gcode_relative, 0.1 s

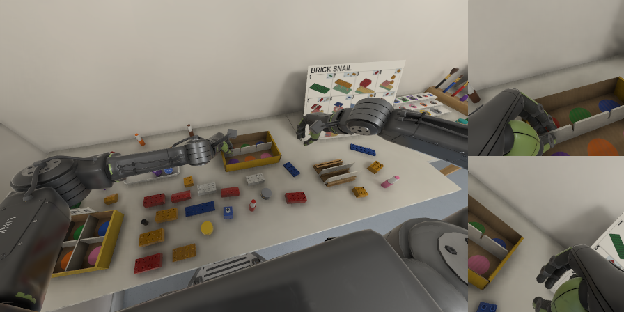R 413 -367 119, 10 -1 -100, 99 -2 10, 18, tips 15 30 124, 24 64 126, 6 64 126, -10 40 66, -21 40 59. L 494 -114 41, 4 -51 -86, -100 2 -6, 0, tips 15 -41 125, 23 -54 125, 5 -53 126, -10 -43 56, -22 -42 51. Base. Head -15 51. Camera 95 -22 518, 60 -16 -78, -26 -97 0

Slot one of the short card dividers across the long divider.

T1 G91 G1 X-10.5 Y-14.0 Z0.8 A0.0 B0.0 C0.0 S18.2
T2 G91 G1 X0.0 Y0.0 Z0.0 A0.0 B0.0 C0.0 S0.1
